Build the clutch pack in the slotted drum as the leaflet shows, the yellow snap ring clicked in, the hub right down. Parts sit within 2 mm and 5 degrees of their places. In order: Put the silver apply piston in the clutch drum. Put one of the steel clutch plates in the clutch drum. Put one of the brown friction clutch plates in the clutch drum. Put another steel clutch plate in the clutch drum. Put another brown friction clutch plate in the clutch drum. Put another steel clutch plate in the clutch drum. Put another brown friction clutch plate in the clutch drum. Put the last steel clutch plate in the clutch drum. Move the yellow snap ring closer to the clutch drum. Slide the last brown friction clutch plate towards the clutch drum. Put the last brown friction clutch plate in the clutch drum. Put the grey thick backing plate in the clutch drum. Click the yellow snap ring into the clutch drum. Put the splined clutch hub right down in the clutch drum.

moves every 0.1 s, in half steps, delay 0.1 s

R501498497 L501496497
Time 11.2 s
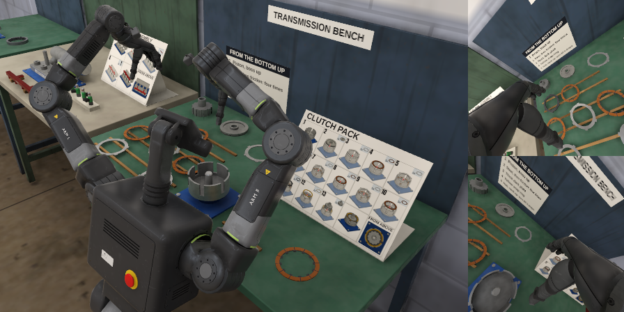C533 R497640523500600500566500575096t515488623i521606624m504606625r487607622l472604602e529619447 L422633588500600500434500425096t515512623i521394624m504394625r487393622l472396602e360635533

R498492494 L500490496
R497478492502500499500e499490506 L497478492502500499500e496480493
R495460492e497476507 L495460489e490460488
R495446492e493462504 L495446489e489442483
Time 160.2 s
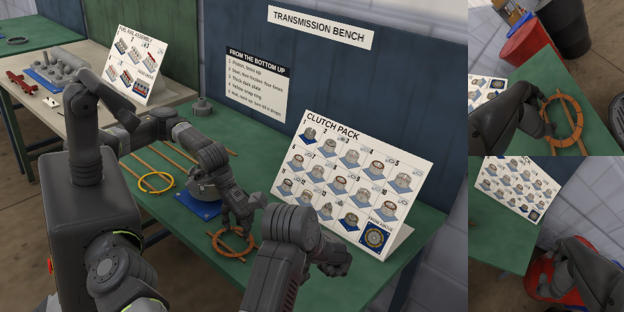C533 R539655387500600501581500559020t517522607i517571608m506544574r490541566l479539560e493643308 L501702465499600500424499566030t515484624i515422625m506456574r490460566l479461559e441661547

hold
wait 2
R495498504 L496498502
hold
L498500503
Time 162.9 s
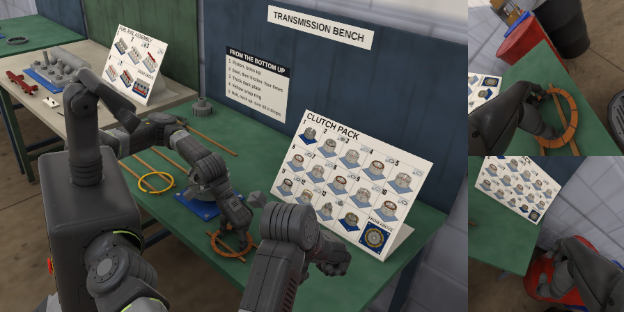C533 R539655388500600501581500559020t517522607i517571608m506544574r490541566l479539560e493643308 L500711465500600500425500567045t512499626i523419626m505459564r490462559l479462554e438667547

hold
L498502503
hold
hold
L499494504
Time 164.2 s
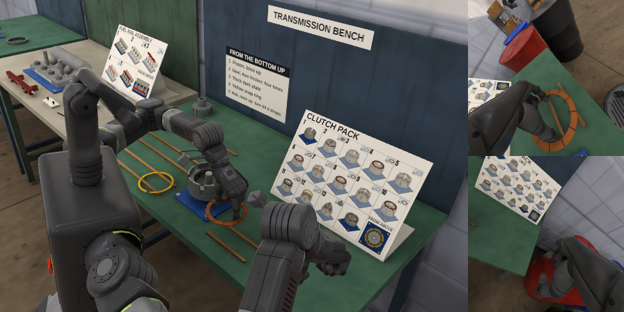C533 R538655388500600501581500559020t517522607i517571608m506544574r490541566l479539560e493643308 L494688479500600500433500574046t510501625i519421626m505459564r490463559l479462554e427654554

L465454590499516502500e426486522
L461474599499516502500e415494521
L459486601500514500500
R499498502 L460494596500514500500
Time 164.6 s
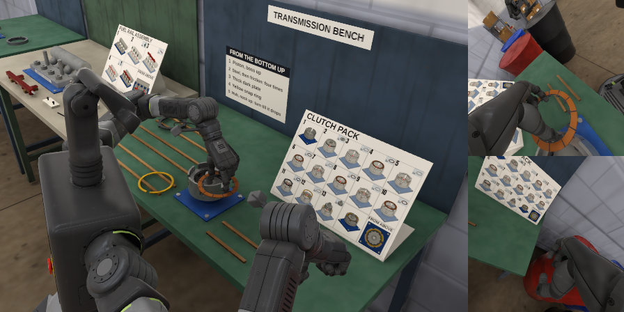C533 R538655388500600501581500559020t517522607i517571608m506544574r490541566l479539560e493643308 L486682498500600500441501581046t510501625i519421626m505459564r490462559l479462554e410652558

L464496587500512500500
L471502570501510503500
L480506554501508503500
L488510531
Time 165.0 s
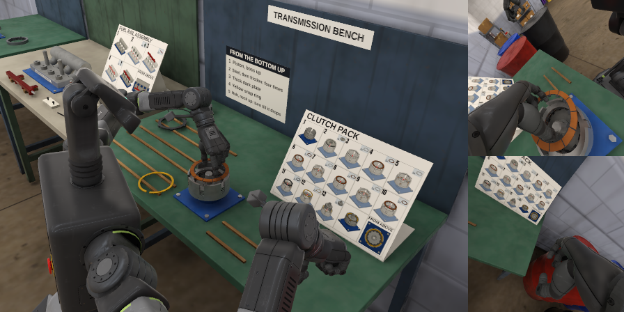C533 R538655388500600501581500559020t517522607i517571608m506544574r490541566l479539560e493643308 L480682513500600499447501585046t510501625i519421626m505459564r490462559l479462554e400653559

L494512515500502500500
hold
L499502502
hold
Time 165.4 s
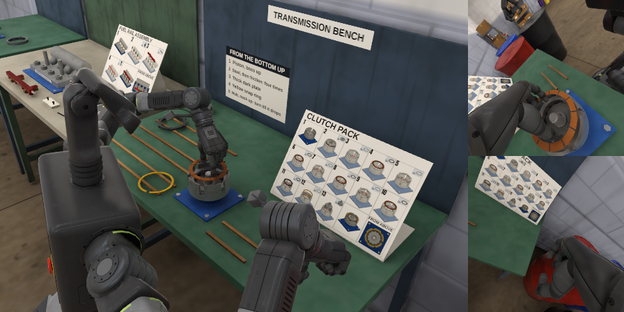C533 R538655388500600501581500559020t517522607i517571608m506544574r490541566l479539560e493643308 L480684515500600499448501586046t510501625i519421626m505459564r490463559l479462554e398654559

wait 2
L501506503
L501514506497498498500
L501520506
L501518503
L500516500
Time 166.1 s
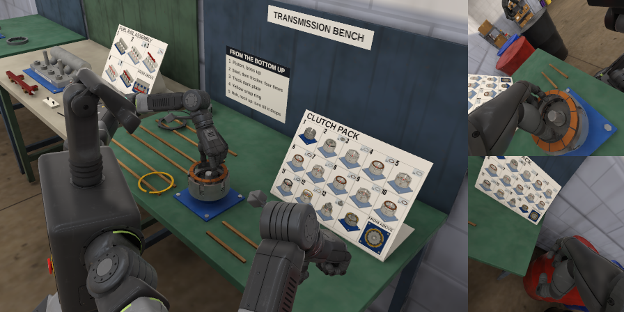C533 R538655388500600501581500559020t517522607i517571608m506544574r490541566l479539560e493643308 L480687516501600498447502585046t510501625i519421626m505459564r490462559l479462554e397655559

L500514500
L498514499
L498514499
L499510502
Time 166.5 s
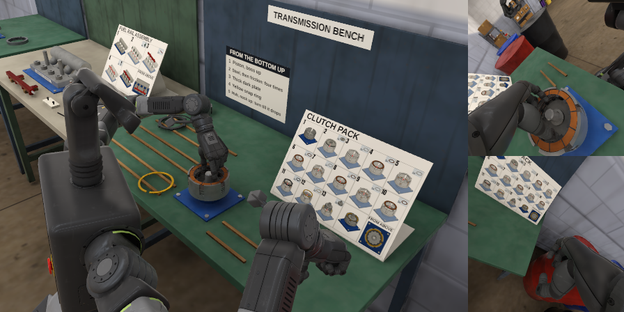C533 R538655388500600501581500559020t517522607i517571608m506544574r490541566l479539560e493643308 L480690516501600498447502585046t510501625i519421626m505459564r490463559l479462554e396656559

L499502502
hold
hold
hold
Lt504504499i496502499m501497510r500497507l500499505
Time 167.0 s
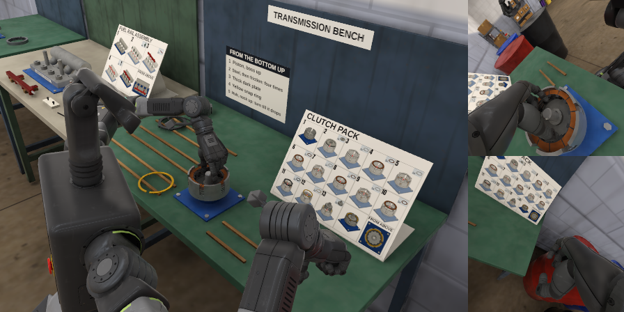C533 R538655388500600501581500559020t517522607i517571608m506544574r490541566l479539560e493643308 L480691516501600498447502585046t510501625i519421626m505459564r490463559l479462554e396656559

Lt504498499i496504499
Lt504494499i497504499
Lt502492499i499505499
Lt501490500i500503500
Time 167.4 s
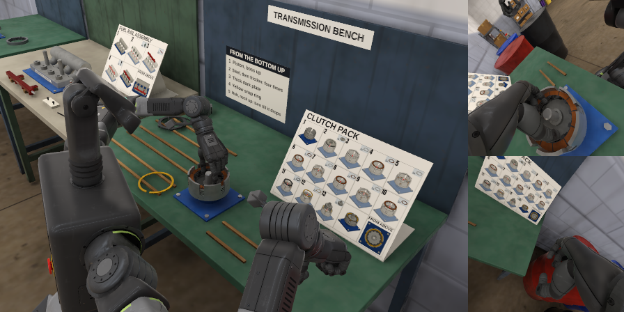C533 R538655388500600501581500559020t517522607i517571608m506544574r490541566l479539560e493643308 L480691516501600498447502585040t515496625i515425625m506457574r490460566l478461559e396656559

L500500500t500489500
Lt500488500
Lt500489500
Lt500492499i501510498r500500499
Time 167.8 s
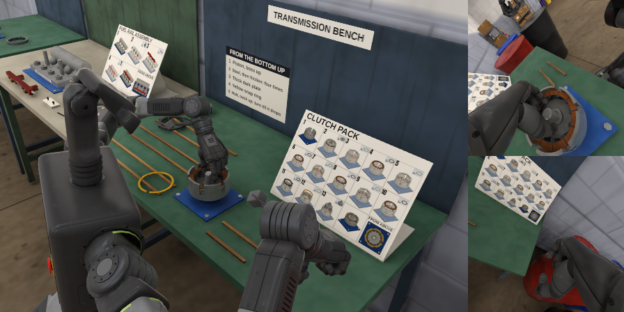C533 R538655388500600501581500559020t517522607i517571608m506544574r490541566l479539560e493643308 L480691516501600498447502585026t515483625i515427625m506457574r490460566l478461559e396656559

Lt502474494i504529491m500500497r500500497l500500498
Lt500499500i500499500m500500501r499500500l501500500
L500488500m500500501r500500501
L499476497i498483504r500500502
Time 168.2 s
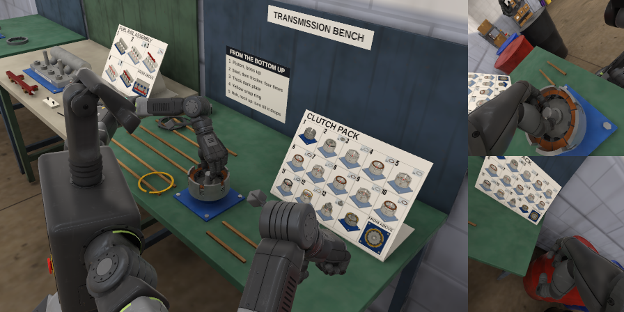C533 R538655388500600501581500559020t517522607i517571608m506544574r490541566l479539560e493643308 L480691516501600498447502585018t515478624i516433624m506457574r490460565l479461559e396656559

L501462498502500501500i499493501l500500501
L501454498503500502500i500499500e510480502
L500460500
L499472502502500501500
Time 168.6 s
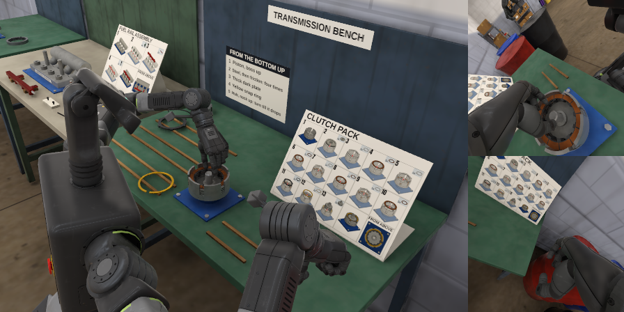C533 R538655388500600501581500559020t517522607i517571608m506544574r490541566l479539560e493643308 L480683516500600499447501585023t515480624i515427625m506457574r490460566l479461560e398653559

L499486502
hold
hold
hold
B499506500
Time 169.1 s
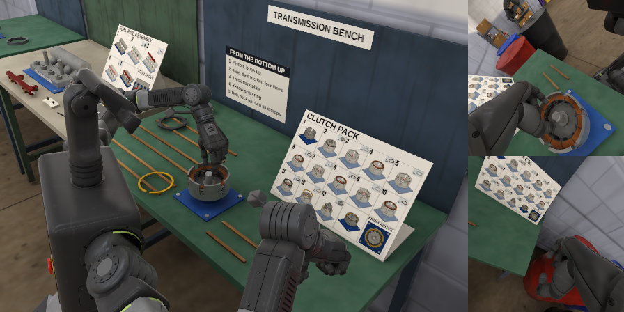C533 R538655388500600501581500559020t517522607i517571608m506544574r490541566l479539560e493643308 L480681516500600500447500585023t515480624i515427625m506457574r490460566l479461560e399652559

B498516500
B497528500
B496539500
B495550500
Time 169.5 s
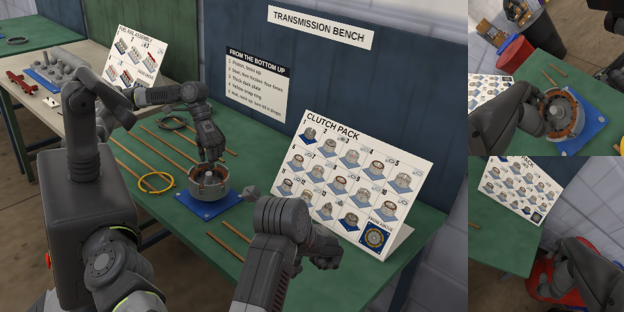C533 R533655396500600501581500559020t517522607i517571608m506544574r490541566l479539560e488643317 L475681524500600500448500585023t515480624i515427625m506457574r490460566l479461560e393652568

B494557500
B493562500
L499498497 B493566500
B493567500
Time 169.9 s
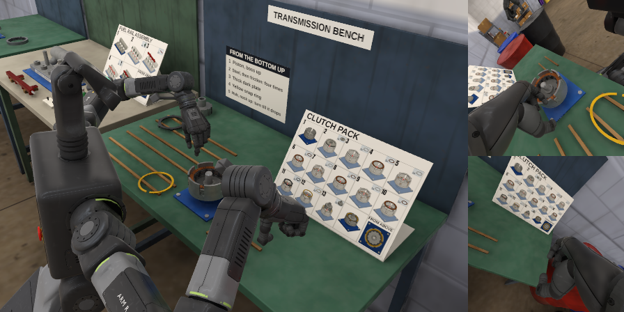C533 R520655418500600501581500559020t517522607i517571608m506544574r490541566l479539560e474643338 L461681546500600500447500585023t515480624i515427625m506457574r490460566l479461560e380652589

B493566500
B493563500
B493557500
B494550501
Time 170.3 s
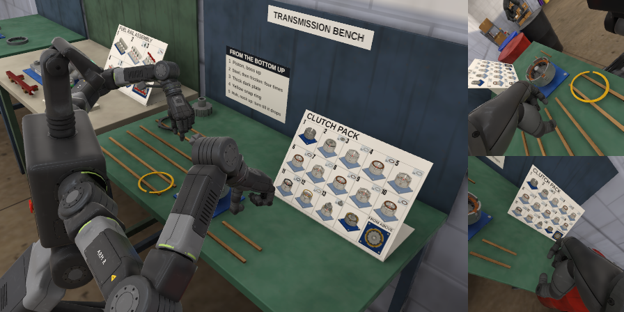C533 R505655440500600500581500559020t517522607i517571608m506544574r490541566l479539560e460643360 L447681568500600499447500585023t515480624i515427625m506457574r490460566l479461560e366652611

B495540501
B497530500
B498518499
hold
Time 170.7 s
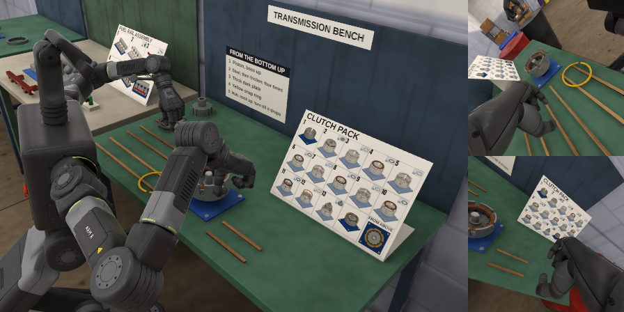C533 R498655452500600500581500559020t517522607i517571608m506544574r490541566l479539560e453643371 L439681580500600499447501585023t515480624i515427625m506457574r490460566l479461560e359652622

hold
hold
hold
hold
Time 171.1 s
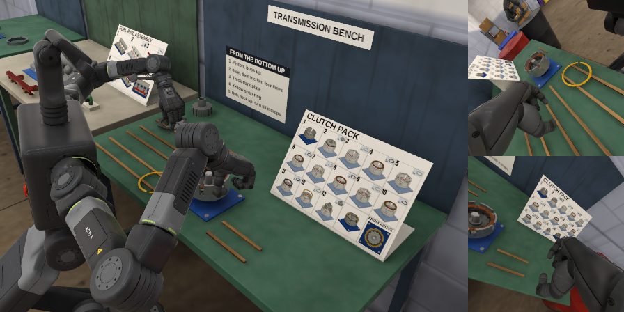C533 R498655451500600501581500559020t517522607i517571608m506544574r490541566l479539560e453643372 L440681578500600500447500585023t515480624i515427625m506457574r490460566l479461560e359652622

hold
hold
hold
L499502509500498500500t500501500i500499500
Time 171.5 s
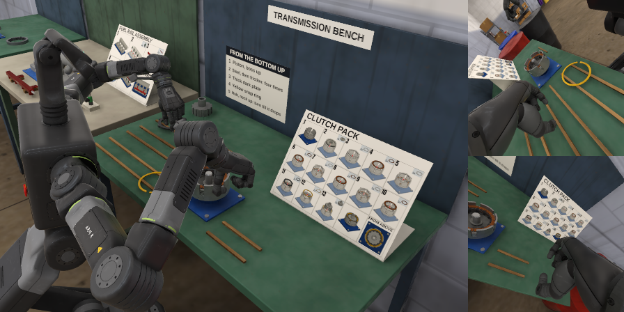C533 R498655451500600501581500559020t517522607i517571608m506544574r490541566l479539560e453643372 L440681579500600500447500585023t515480624i515427625m506457574r490460566l479461560e358652622

L497506525500496500500t500506500i500493500
L493512549500492500500
L490516571500488500500
L488522591500486500500
